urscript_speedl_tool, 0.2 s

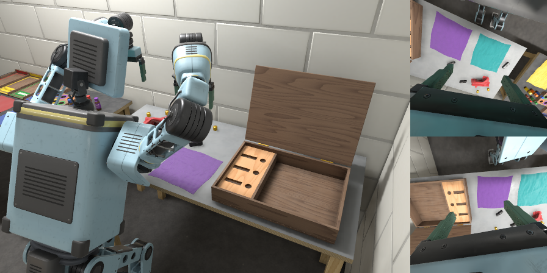R -53 487 931, 0 100 0, -94 0 33, 110. L -319 463 1131, 0 100 0, -94 0 33, 110. Base. Camera 891, -2 56 83, 100 3 0

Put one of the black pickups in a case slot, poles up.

speedl(in_tool([0.000, 0.000, 0.000, 0.00, 0.00, 0.00]), a=5) # right
rq_move(0) # right
speedl(in_tool([0.000, 0.000, 0.000, 0.00, 0.00, 0.00]), a=5) # left
rq_move(0) # left
set_base([0.011, 0.024, 0.00])
